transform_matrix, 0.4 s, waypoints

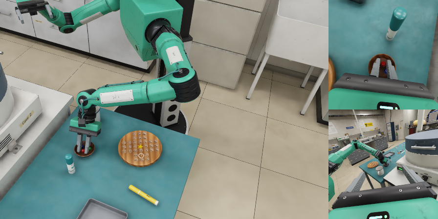R 577 -19 312, -5 99 -15, 100 5 -3, 110. L 552 520 23, 30 40 -87, 79 -61 0, 20. Camera 659 1272 1001, -37 -60 -71, -90 44 9
right matrix: 0.020 0.999 -0.050 0.577 0.154 0.046 0.987 -0.019 0.988 -0.027 -0.153 0.312; gripper: 0.110
left matrix: 0.531 0.793 0.300 0.552 0.687 -0.610 0.396 0.520 0.497 -0.004 -0.868 0.023; gripper: 0.020

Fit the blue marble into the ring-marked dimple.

right matrix: 0.019 0.999 -0.050 0.576 0.153 0.046 0.987 -0.019 0.988 -0.027 -0.152 0.312
left matrix: 0.472 0.841 0.266 0.551 0.720 -0.541 0.434 0.518 0.509 -0.013 -0.861 0.046
